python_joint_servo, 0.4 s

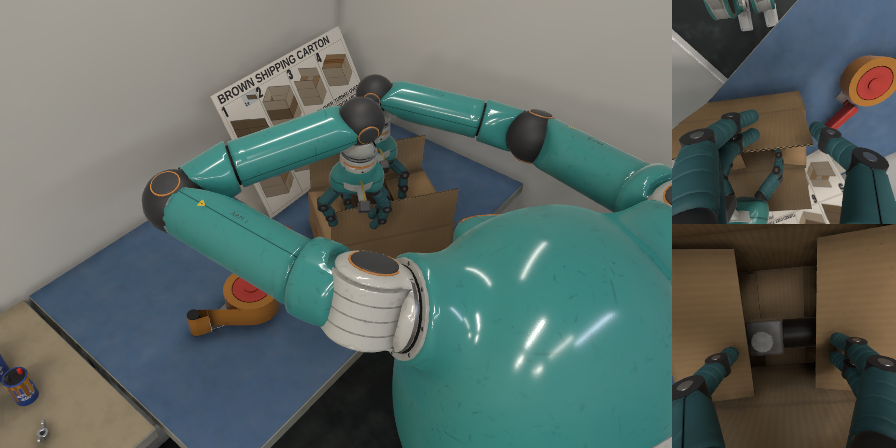R joints 88 12 -58 57 78 -100 -28, 491 54 927, -13 0 -99, 4 100 -1, 102, tips 0 -60 146, 12 58 147, -12 59 146. L joints 80 61 -51 133 91 -100 -14, 345 150 1022, 14 -1 -99, 19 98 1, 56, tips 0 37 146, 12 -36 147, -12 -35 147. Torso joints 482. Base. Camera -433 412 1786, 70 -20 -69, -28 -96 0
right.servo_j([1.535, 0.210, -1.011, 0.995, 1.360, -1.751, -0.491])
right.gripper.move(0.102)
right.move_thumb(0.000, -0.060, 0.146)
right.move_index(0.012, 0.058, 0.147)
right.move_middle(-0.012, 0.059, 0.146)
left.servo_j([1.397, 1.072, -0.886, 2.322, 1.585, -1.743, -0.237])
left.gripper.move(0.056)
left.move_thumb(0.000, 0.037, 0.146)
left.move_index(0.012, -0.036, 0.147)
left.move_middle(-0.012, -0.035, 0.147)
torso.move(0.482)
base.move(0.000, 0.000, 0.000)

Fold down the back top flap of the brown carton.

right.servo_j([1.533, 0.210, -1.012, 0.988, 1.360, -1.749, -0.498])
right.gripper.move(0.103)
right.move_thumb(0.000, -0.060, 0.145)
right.move_middle(-0.012, 0.060, 0.147)
left.servo_j([1.380, 1.042, -0.912, 2.259, 1.518, -1.719, -0.273])
left.gripper.move(0.055)
